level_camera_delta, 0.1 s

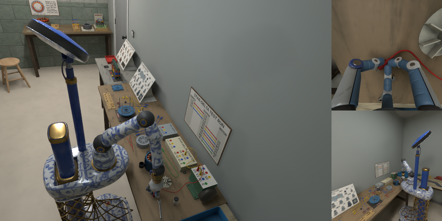R 75 1293 824, -1 100 0, 99 1 -10, 5, tips 0 -14 142, 7 7 141, -5 6 140. Base. Camera 1302, 7 59 80, 99 -11 0

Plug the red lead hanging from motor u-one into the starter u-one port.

R501499500500500499497t500517491i481486485m516487486 B500500500
